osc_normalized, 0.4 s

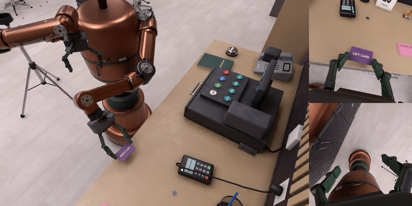R 379 -126 218, 0 0 -100, 0 -100 0, 138. L 770 -7 57, 47 39 -79, 64 -77 0, 85. Camera 1209 75 850, -64 11 -76, 20 98 -2

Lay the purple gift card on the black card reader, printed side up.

[0.000, 0.000, 0.000, 0.000, 0.000, 0.000, -1.00, 0.184, 0.467, 0.092, 0.002, 0.038, -0.424, -0.19]
